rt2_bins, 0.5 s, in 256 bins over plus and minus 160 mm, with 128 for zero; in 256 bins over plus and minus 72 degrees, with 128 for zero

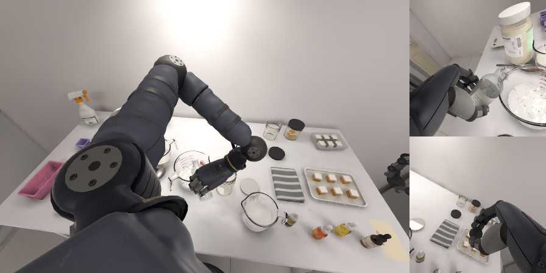R 554 -58 1238, 1 32 -95, 68 70 24, 19, tips 15 28 124, 23 60 125, 6 64 124, -10 43 56, -22 42 51. L 270 296 1047, -13 25 -96, 96 -19 -18, 43, tips 16 -18 125, 21 -76 125, 3 -75 126, -13 -72 122, -28 -71 109. Camera 100 64 1572, 43 54 -72, 79 -62 0

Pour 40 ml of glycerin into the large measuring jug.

0 128 128 128 128 128 128 245 128 128 128 128 128 128 128 128 128 128 128 128 128 128 128 126 121 127 148 123 127 180 128 128 128 128 128 128 128 128 128 128 128 128 128 128 128
